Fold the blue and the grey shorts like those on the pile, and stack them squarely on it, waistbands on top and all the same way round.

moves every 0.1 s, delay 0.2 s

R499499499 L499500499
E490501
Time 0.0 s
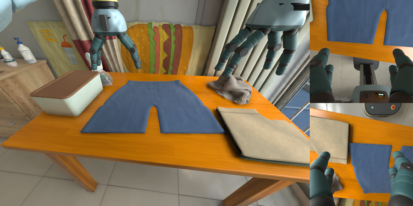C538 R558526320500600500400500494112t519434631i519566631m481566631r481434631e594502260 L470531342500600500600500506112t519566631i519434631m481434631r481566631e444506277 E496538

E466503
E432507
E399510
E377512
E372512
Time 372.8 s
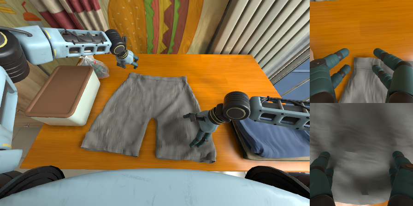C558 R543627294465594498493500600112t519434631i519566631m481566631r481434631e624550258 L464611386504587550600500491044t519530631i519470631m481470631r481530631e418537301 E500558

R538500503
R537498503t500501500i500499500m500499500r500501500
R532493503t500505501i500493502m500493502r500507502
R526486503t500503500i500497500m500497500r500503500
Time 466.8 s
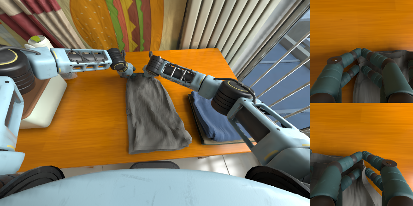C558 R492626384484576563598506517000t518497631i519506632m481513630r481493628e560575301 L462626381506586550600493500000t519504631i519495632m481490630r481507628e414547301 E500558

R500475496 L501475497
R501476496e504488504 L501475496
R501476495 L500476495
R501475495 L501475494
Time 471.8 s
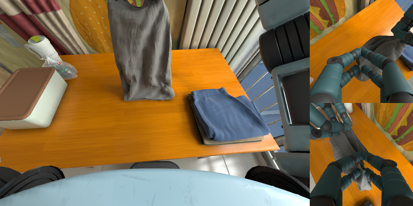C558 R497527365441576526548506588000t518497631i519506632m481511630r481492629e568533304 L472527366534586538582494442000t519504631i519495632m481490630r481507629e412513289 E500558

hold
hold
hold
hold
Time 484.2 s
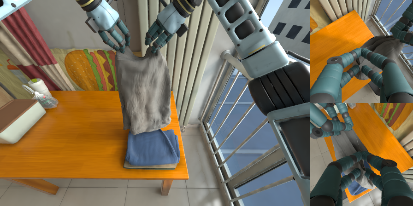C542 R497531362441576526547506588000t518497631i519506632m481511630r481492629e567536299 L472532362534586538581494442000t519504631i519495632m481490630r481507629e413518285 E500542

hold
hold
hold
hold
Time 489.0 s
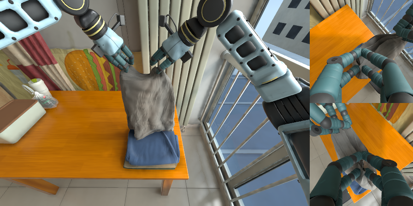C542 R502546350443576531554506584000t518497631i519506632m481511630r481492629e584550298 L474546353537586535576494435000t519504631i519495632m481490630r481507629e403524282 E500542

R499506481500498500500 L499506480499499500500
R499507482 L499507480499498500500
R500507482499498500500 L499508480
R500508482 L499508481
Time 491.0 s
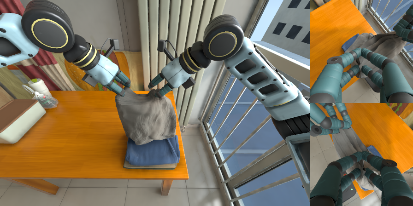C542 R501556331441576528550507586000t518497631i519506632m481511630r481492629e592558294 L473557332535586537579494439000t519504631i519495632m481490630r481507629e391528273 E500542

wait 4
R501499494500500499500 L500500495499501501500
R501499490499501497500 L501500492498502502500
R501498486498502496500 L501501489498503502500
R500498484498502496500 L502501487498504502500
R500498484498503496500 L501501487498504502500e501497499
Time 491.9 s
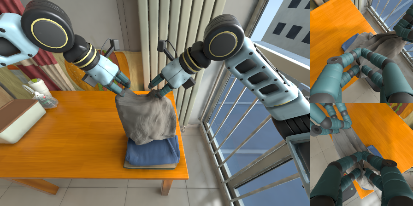C542 R501556330442576528550506586000t518497631i519506632m481511630r481492629e592557294 L473557331535587536579494439000t519504631i519495632m481490630r481507629e391528273 E500542

R500499484498503496500 L501501487497504502500
R500499484497503496500 L501501487497503502500
R500499484497502496500 L502501487497503503500
R500498484497502496500 L502501487497503503500
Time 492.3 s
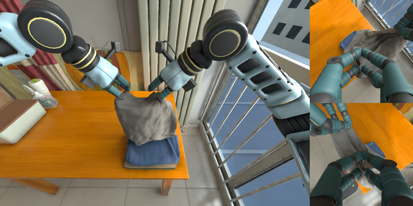C542 R501556326446579528553506585000t518497631i519506632m481511630r481492629e591555295 L474558328534588532576494436000t519504631i519495632m481490630r481507629e391527272 E500542

R501498484498502496500 L502501488498504502500
R501499488498502497500 L501501491
L501500494499502501500
hold
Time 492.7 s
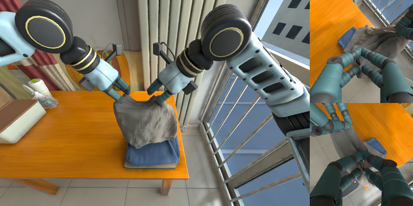C542 R501556321450582527555506583000t518497631i519506632m481511630r481492629e590553295 L474558324533590529574494433000t519504631i519495632m481490630r481507629e391527272 E500542

hold
hold
hold
hold
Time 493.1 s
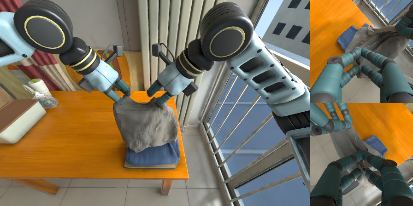C542 R501556320452583527556506582000t518497631i519506632m481511630r481492629e590553295 L474559323533590527573494432000t519504631i519495632m481490630r481507629e391527272 E500542

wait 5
R500494504501500500500 L500496504
R500490509501500501500 L499492509501499499500
R499486515502499502500 L499488514
R499486517 L498487516502499498500
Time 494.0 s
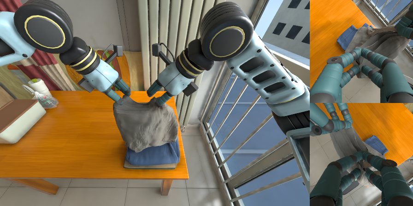C542 R501556320452583527556506582000t518497631i519506632m481511630r481492629e590553295 L474558323533590527573494432000t519504631i519495632m481490630r481507629e391527272 E500542

R499485518502499502500 L498487517502499498500
R499485517502500502500 L498487517
R499485517502500503500 L498488517502499499500
R499485518502500503500 L498488518502499499500
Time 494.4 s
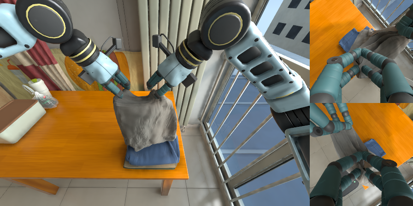C542 R500552325450582527556506583000t518497631i519506632m481511630r481492629e588551296 L473555328534590529574493433000t519504631i519495632m481490630r481507629e392526273 E500542

R499486518 L498488518502499499500
R499486518502500502500 L498488518502499499500e507495504
R499486518502500502500 L498488518
R498485518 L497489518502500499500
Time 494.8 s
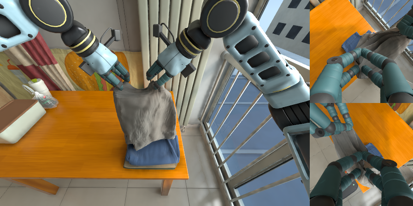C542 R500548331448580529555506583000t518497631i519506632m481511630r481492629e586550297 L473551334535589530574493433000t519504631i519495632m481490630r481507629e394526275 E500542

R498485518501500502500 L497489518
R498486518501500502500 L497489518502500499500
R498486518 L497489518
R498486518502501502500 L497489518
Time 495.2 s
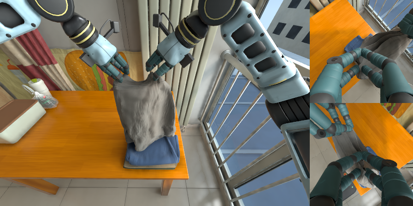C542 R499543337446579530555506583000t518497631i519506632m481511630r481492629e583548298 L472548340536588532575494434000t519504631i519495632m481490630r481507629e396524277 E500542

R498486518 L497490518501500499500
R498487518 L497490519
R498488519502500501500 L497491519502500499500
R498488519 L497491520
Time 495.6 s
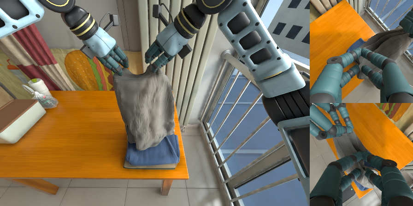C542 R498539343445577531555507583000t518497631i519506632m481511630r481492629e580545298 L471545347537587532575494434000t519504631i519495632m481490630r481507629e399524279 E500542

R497489520501500501500 L497492520
R497489520 L498492520
R497489520 L497492520
R498489520 L498492520
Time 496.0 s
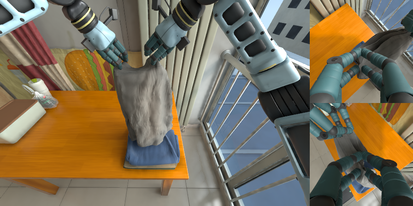C542 R497536350444577531555506583000t518497631i519506632m481511630r481492629e576543299 L470542353537587533574494433000t519504631i519495632m481490630r481507629e402523281 E500542

R498490520 L497492520e517496509
R497491520 L498493520
R497492520 L497493520
R497492519 L498494519
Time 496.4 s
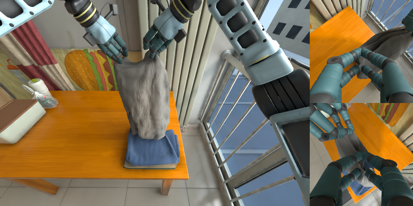C542 R496533357444577531555507583000t518497631i519506632m481511630r481492629e571539300 L469540360537586533574494433000t519504631i519495632m481490630r481507629e407523284 E500542

R498494514 L498496514
hold
hold
hold
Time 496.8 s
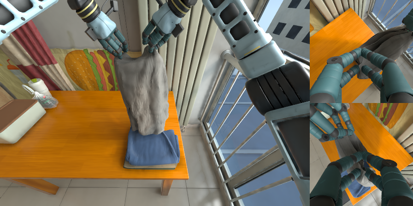C542 R495531363444577531555507583000t518497631i519506632m481511630r481492629e565536299 L468538366537586533574493433000t519504631i519495632m481490630r481507629e412522287 E500542

hold
hold
hold
hold
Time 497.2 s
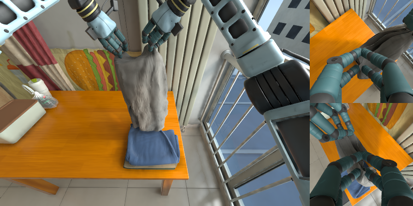C542 R495530364444576532555506583000t518497631i519506632m481511630r481492629e564535299 L468538367537586534574494434000t519504631i519495632m481490630r481507629e413522287 E500542

hold
hold
hold
L501499498
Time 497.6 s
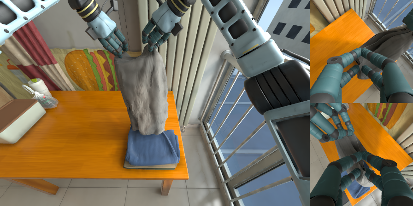C542 R495531364444576532555506583000t518497631i519506632m481511630r481492629e564535299 L468538367537586534574494434000t519504631i519495632m481490630r481507629e413522287 E500542

hold
L501499498
hold
hold
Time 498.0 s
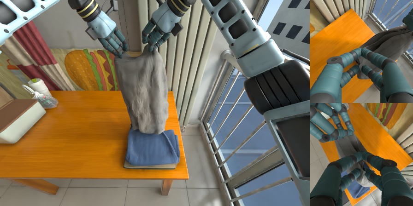C542 R495530364444576532555506583000t518497631i519506632m481511630r481492629e564535299 L468538367537586534574494434000t519504631i519495632m481490630r481507629e413522287 E500542

hold
hold
hold
hold
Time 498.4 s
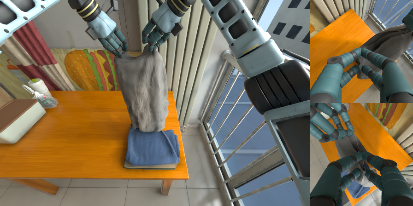C542 R495530364444576532555506583000t518497631i519506632m481511630r481492629e564535299 L468538367537586534574494434000t519504631i519495632m481490630r481507629e413522287 E500542

hold
hold
hold
hold
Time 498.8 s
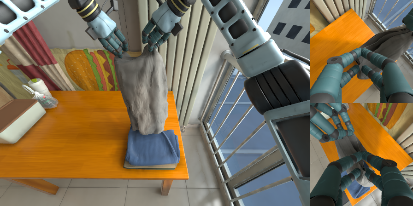C542 R495530364444576532555506583000t518497631i519506632m481511630r481492629e564535299 L468538367537586534574494434000t519504631i519495632m481490630r481507629e413522287 E500542

hold
hold
hold
hold
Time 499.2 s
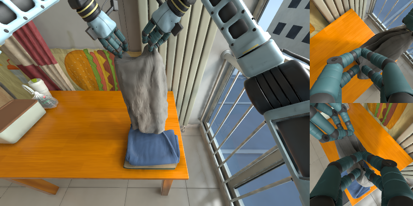C542 R495530364444576532555506583000t518497631i519506632m481511630r481492629e564535299 L468538367537586534574494434000t519504631i519495632m481490630r481507629e413522287 E500542

hold
hold
hold
hold
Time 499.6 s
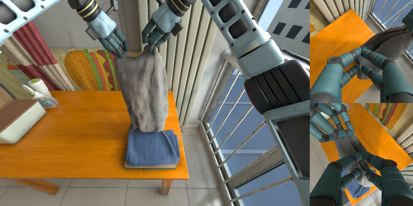C542 R495530364444576532555506583000t518497631i519506632m481511630r481492629e564535299 L468538367537586534574494434000t519504631i519495632m481490630r481507629e413522287 E500542

hold
hold
hold
hold
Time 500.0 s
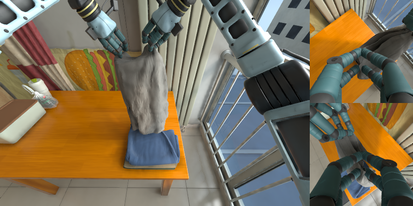C542 R495530364444576532555506583000t518497631i519506632m481511630r481492629e564535299 L468538367537586534574494434000t519504631i519495632m481490630r481507629e413522287 E500542

hold
hold
hold
hold
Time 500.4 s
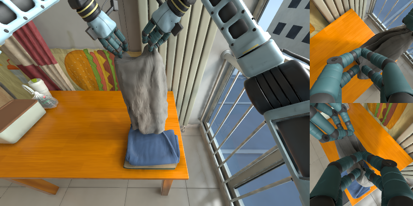C542 R495530364444576532555506583000t518497631i519506632m481511630r481492629e564535299 L468538367537586534574494434000t519504631i519495632m481490630r481507629e413522287 E500542

hold
hold
hold
hold
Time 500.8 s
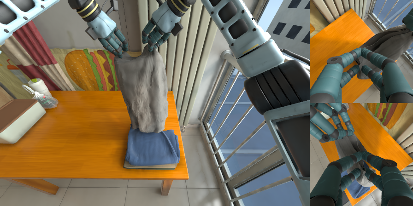C542 R495530364444576532555506583000t518497631i519506632m481511630r481492629e564535299 L468538367537586534574494434000t519504631i519495632m481490630r481507629e413522287 E500542

hold
hold
hold
hold
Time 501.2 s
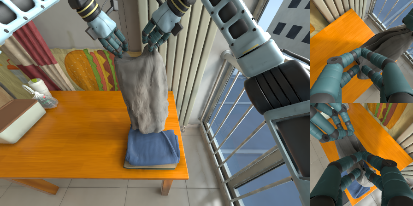C542 R495530364444576532555506583000t518497631i519506632m481511630r481492629e564535299 L468538367537586534574494434000t519504631i519495632m481490630r481507629e413522287 E500542

hold
hold
hold
hold
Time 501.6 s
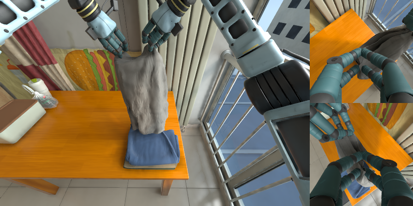C542 R495530364444576532555506583000t518497631i519506632m481511630r481492629e564535299 L468538367537586534574494434000t519504631i519495632m481490630r481507629e413522287 E500542

hold
hold
hold
hold
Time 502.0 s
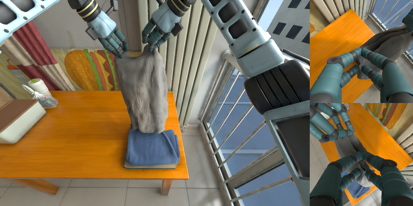C542 R495530364444576532555506583000t518497631i519506632m481511630r481492629e564535299 L468538367537586534574494434000t519504631i519495632m481490630r481507629e413522287 E500542

hold
hold
hold
hold
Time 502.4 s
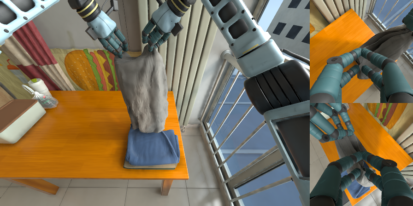C542 R495530364444576532555506583000t518497631i519506632m481511630r481492629e564535299 L468538367537586534574494434000t519504631i519495632m481490630r481507629e413522287 E500542

hold
R505500497500501500500 L505498498500501500500
R509501497500503500500 L508498499500502500500
R512502496500504500500 L512498500500503500500
R514503496500504500500e515503499 L513498500500504500500
R514503496500504500500 L514498500500505500500
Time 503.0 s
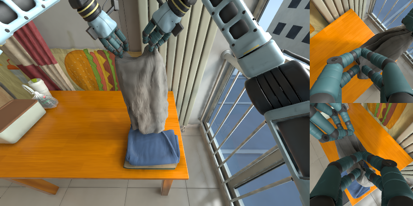C542 R496531364444576532556506583000t518497631i519506632m481511630r481492629e566536299 L469538367538586534574494433000t519504631i519495632m481490630r481507629e414522288 E500542

R514503496500504500500 L513497500500505500500
R513503496500504500500 L513497500500504500500
R513503496500504500500 L513497500500504500500
R513503496500504500500 L513498501500504500500
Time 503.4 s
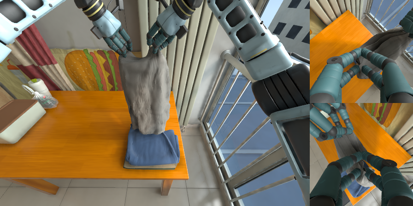C542 R499532363445576535560506580000t518497631i519506632m481511630r481492629e570537299 L473538368539586532571493430000t519504631i519495632m481490630r481507629e417522289 E500542

R513503496500504500500 L513498501501504500500
R513503496500504500500 L513498501501504500500
R513503496500504500500 L513497500501504500500
R513503496500504500500 L513497500500504500500
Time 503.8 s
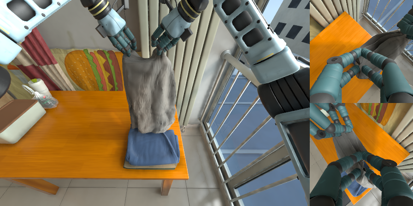C542 R503533363447576537563506577000t518497631i519506632m481511630r481492629e574539299 L477537369541586530568493427000t519504631i519495632m481490630r481507629e421522291 E500542

R512503496500504500500 L512497500500504500500
R509502497 L509498499
hold
hold
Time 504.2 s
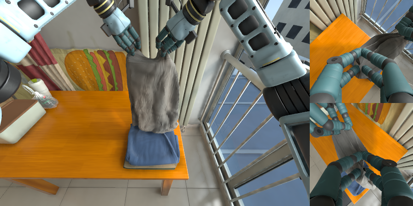C542 R507535362448576540566506574000t518497631i519506632m481511630r481492629e578541298 L480536369542586528565494424000t519504631i519495632m481490630r481507629e425522292 E500542

hold
hold
hold
hold
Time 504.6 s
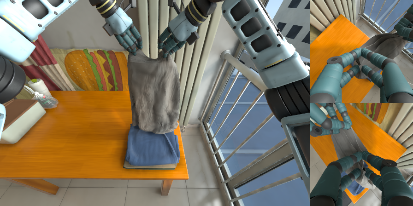C542 R508535362449576541567506574000t518497631i519506632m481511630r481492629e579541298 L482536369542586528564494423000t519504631i519495632m481490630r481507629e426522292 E500542

hold
hold
hold
hold
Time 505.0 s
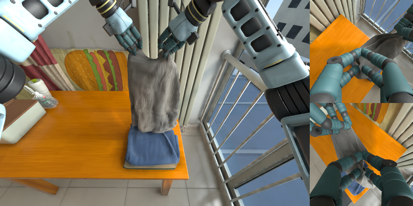C542 R508535362449576540567506574000t518497631i519506632m481511630r481492629e579541298 L482536369542586528564494423000t519504631i519495632m481490630r481507629e426522292 E500542

hold
hold
L499499498
hold
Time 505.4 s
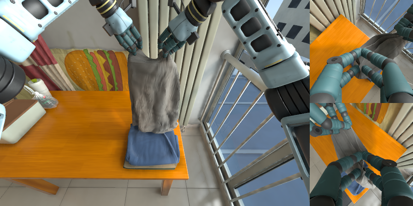C542 R508535362449576540567506574000t518497631i519506632m481511630r481492629e579541298 L482536369542586528564494423000t519504631i519495632m481490630r481507629e426522292 E500542

hold
hold
hold
hold
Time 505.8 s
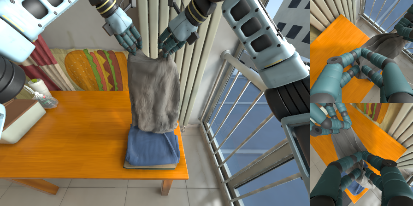C542 R508535362449576540567506574000t518497631i519506632m481511630r481492629e579541298 L482536369542586528564494423000t519504631i519495632m481490630r481507629e426522292 E500542

hold
hold
hold
hold
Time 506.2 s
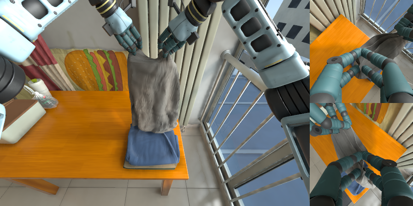C542 R508535362449576540567506574000t518497631i519506632m481511630r481492629e579541298 L482536369542586528564494423000t519504631i519495632m481490630r481507629e426522292 E500542

hold
hold
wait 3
R500505498 L499506498
R499511497 L499512498
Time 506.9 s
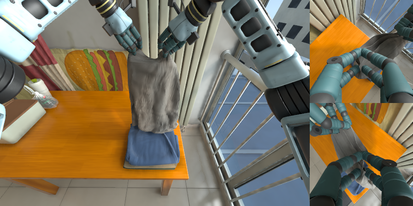C542 R508535362449576540567506574000t518497631i519506632m481511630r481492629e579541298 L482536369542586528564494423000t519504631i519495632m481490630r481507629e426522292 E500542

R498516496 L497517497500501500500
R497517495 L496517496
R496514492 L495515492e485504497
R495512487 L494511488
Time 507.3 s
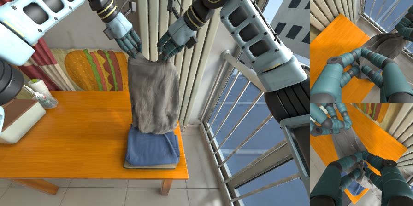C542 R508538362449576541568506573000t518497631i519506632m481511630r481492629e580543298 L481540369542586528563494423000t519504631i519495632m481490630r481507629e424523293 E500542

R495508483 L494508483
R495505481 L494504480
R495503480 L495503479
R496502480 L495502479
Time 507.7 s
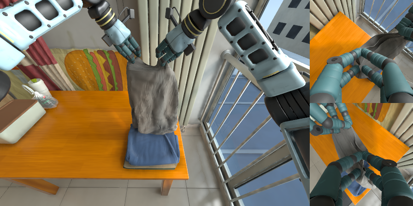C542 R507542358449576541568506573000t518497631i519506632m481511630r481492629e582546298 L480544366542586528563494423000t519504631i519495632m481490630r481507629e418524291 E500542

R496501480 L495502479
R496502480 L495502479
R496502479 L496503479
R495503479 L496503479
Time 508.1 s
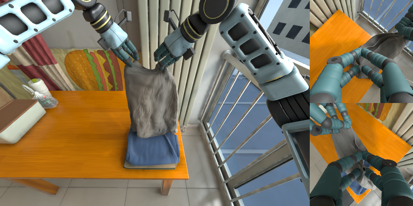C542 R505543353449576541568506573000t518497631i519506632m481511630r481492629e584548297 L478544360542586528563494423000t519504631i519495632m481490630r481507629e412524288 E500542

R495503479e505500498 L495504480
R495504480 L495504480
R496504480 L495505480
R496504480 L495505480
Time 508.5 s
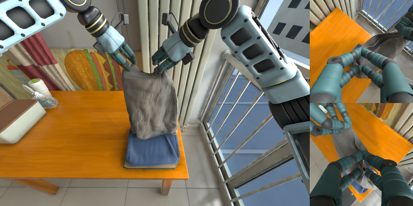C542 R504544347449576541568506573000t518497631i519506632m481511630r481492629e586549297 L477546354543586528563494423000t519504631i519495632m481490630r481507629e406525285 E500542

R496505480 L495505480
R495505480499500499500 L495505480
R495506481 L495506481
R496506481498500498500 L496506481499500501500
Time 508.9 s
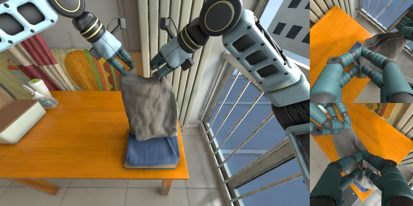C542 R502546341449576541568506573000t518497631i519506632m481511630r481492629e588549296 L475548349543586528563494423000t519504631i519495632m481490630r481507629e401526283 E500542

R496507482498500498500 L496507481e491501492
R496508482498500498500 L496508482498500502500e492500492
R496508482498500498500 L496509482
R496509482498500498500 L496510482
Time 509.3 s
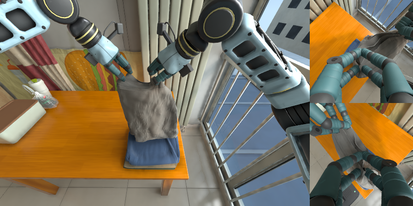C542 R501548336450577540568506573000t518497631i519506632m481511630r481492629e588550296 L474550343542586527563494423000t519504631i519495632m481490630r481507629e397528280 E500542

R496509482498500498500 L496510482499501502500
R496510483498500498500 L496510483
R495510483498500498500 L496510483499501502500
R496511483498500498500 L497510483
